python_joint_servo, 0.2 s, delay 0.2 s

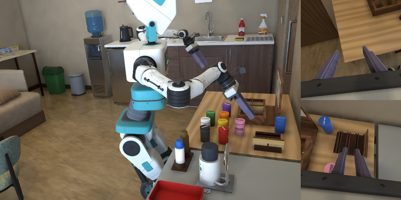R joints 78 59 -78 119 -129 85 74, 538 -286 932, 57 -14 -81, -25 -97 0, 23. L joints 56 120 -51 132 -70 50 -4, 371 395 1010, 54 -20 -82, -34 -94 0, 70. Torso joints 325. Base. Camera 262 -1449 1459, -14 93 -35, 99 12 -8
right.servo_j([1.367, 1.030, -1.357, 2.084, -2.243, 1.477, 1.294])
right.gripper.move(0.023)
left.servo_j([0.973, 2.093, -0.883, 2.307, -1.218, 0.880, -0.062])
left.gripper.move(0.070)
torso.move(0.325)
base.move(0.000, 0.000, 0.000)

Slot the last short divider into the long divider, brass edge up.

right.servo_j([1.276, 1.187, -1.364, 2.041, -2.267, 1.298, 1.183])
left.servo_j([0.972, 2.092, -0.882, 2.306, -1.220, 0.880, -0.061])
